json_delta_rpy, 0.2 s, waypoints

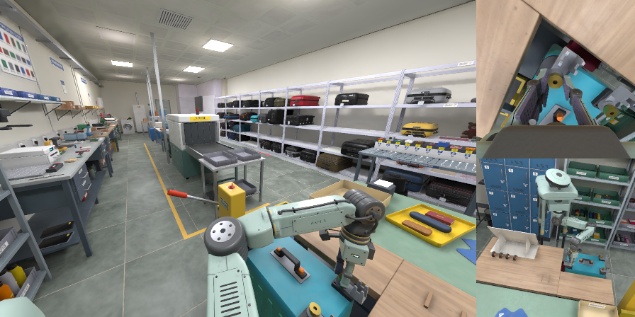R 718 21 50, 0 0 -100, -98 -21 0, 25. Base. Head 37 17. Camera 230 56 535, 76 58 -29, 61 -80 0

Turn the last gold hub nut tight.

{"arm": {"position": {"x": 0.3, "y": 1.2, "z": 0.1}, "rotation": {"roll": 0.0, "pitch": 0.0, "yaw": -28.7}, "grip": 0.13}}
